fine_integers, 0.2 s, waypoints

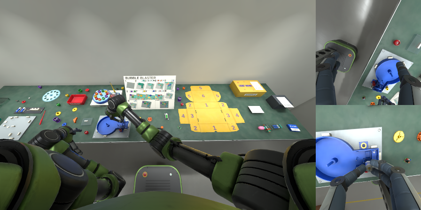R 471 290 853, 1 -8 -100, 3 -100 8, 8, tips 0 -13 145, 12 12 147, -12 13 147. L 298 483 912, 1 0 -100, 94 34 1, 126, tips 0 75 145, 12 -74 147, -12 -74 147. Base. Head 0 54. Camera 106 4 1565, 58 0 -81, 0 -100 0
47130,29010,85349,30632,410,127,797,0,-1273,14529,1151,1215,14664,-1151,1254,14688,29805,48253,91234,18009,25657,71,12610,0,7518,14543,1151,-7409,14653,-1151,-7409,14653,0,0,0,-4,9495

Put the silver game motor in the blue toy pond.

47303,28895,83138,30625,509,1300,0,0,-415,14194,1151,537,14392,-1151,468,14401,29772,48146,91293,18014,25661,77,12610,0,7518,14543,1152,-7409,14652,-1151,-7409,14652,0,0,0,-6,9492
